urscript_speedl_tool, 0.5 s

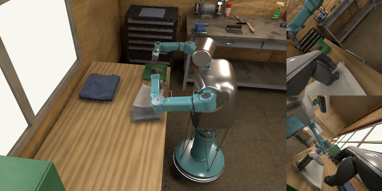R 98 1001 1607, -19 74 -64, -20 -67 -71, 51, tips 15 14 124, 21 80 126, 4 80 125. L 141 1141 1439, 0 100 1, -26 1 -96, 4, tips 16 -42 119, 20 -59 122, 4 -62 122. Base. Camera 1979, 0 64 77, 100 -1 0

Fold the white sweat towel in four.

speedl(in_tool([0.000, 0.000, 0.000, 0.00, 0.00, 0.00]), a=5) # right
rq_move(118) # right
set_thumb([0.000, 0.000, 0.000]) # right
set_index([0.000, 0.000, 0.000]) # right
set_middle([0.000, 0.000, 0.000]) # right
speedl(in_tool([0.000, 0.006, 0.005, 0.00, 0.00, 0.00]), a=5) # left
rq_move(245) # left
set_thumb([-0.006, 0.034, 0.016]) # left
set_index([0.001, -0.017, 0.008]) # left
set_middle([0.000, -0.003, 0.003]) # left
set_base([0.000, 0.000, 0.000])
